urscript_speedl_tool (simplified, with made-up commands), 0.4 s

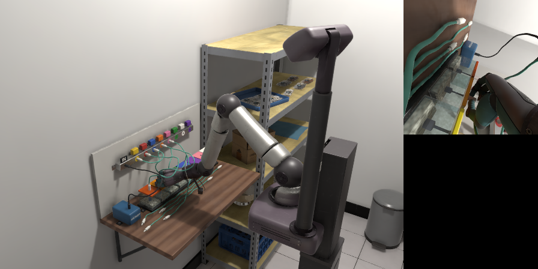R -204 899 1471, -77 34 54, -59 -5 -80, 0, tips 15 36 106, 18 56 108, 7 45 63, -10 43 56, -22 42 51. Base. Camera 1854, 0 41 91, 100 0 0

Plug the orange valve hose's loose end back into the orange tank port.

speedl(in_tool([-0.002, 0.000, 0.000, 0.00, 0.00, 0.00]), a=5)
rq_move(255)
set_thumb([0.000, 0.000, 0.000])
set_index([0.000, 0.000, 0.000])
set_middle([0.000, 0.000, 0.000])
set_ring([0.000, 0.000, 0.000])
set_little([0.000, 0.000, 0.000])
set_base([0.000, 0.000, 0.000])
